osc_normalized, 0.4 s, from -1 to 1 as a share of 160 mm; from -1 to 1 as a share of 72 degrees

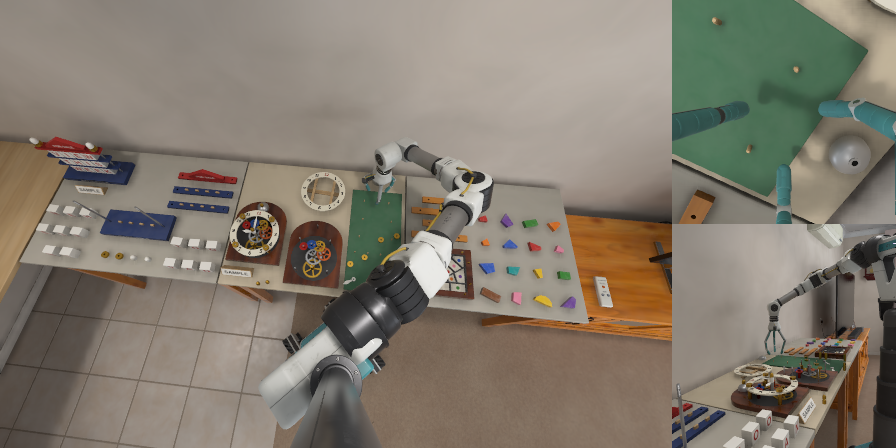R 400 -590 63, 0 0 -100, 71 -70 0, 76, tips 0 -44 199, 39 22 199, -39 22 200. Base. Head -39 67. Camera 19 -49 1228, 30 -24 -92, -62 -78 0

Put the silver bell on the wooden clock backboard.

[0.019, -0.016, 0.013, 0.000, 0.000, 0.000, 0.13, 0.000, 0.000, 0.000, 0.000, 0.000, 0.000, 0.000, 0.000, 0.000, 0.000, 0.000, 0.000, 0.000, 0.000]
